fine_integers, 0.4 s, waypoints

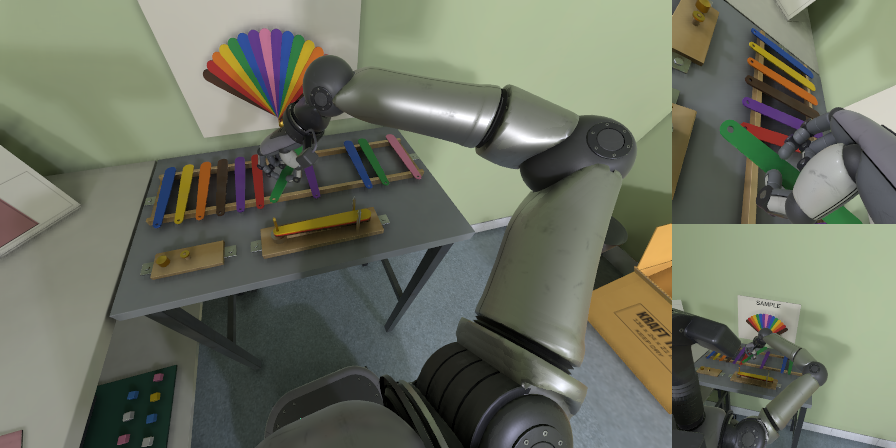R 488 -51 74, 0 -1 -100, 63 78 -1, 7, tips 15 24 91, 16 51 92, 6 37 54, -8 35 48. Base. Camera 121 -27 389, 58 -21 -79, -34 -94 0
48800,-5118,7393,10461,29604,-113,669,1461,2433,9099,1561,5059,9173,557,3666,5417,-810,3496,4849,0,0,0

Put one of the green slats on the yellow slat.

42314,-6322,9098,20223,24027,-81,0,1535,2950,8859,1634,4512,8943,557,3766,5317,-807,3515,4818,3,0,-1
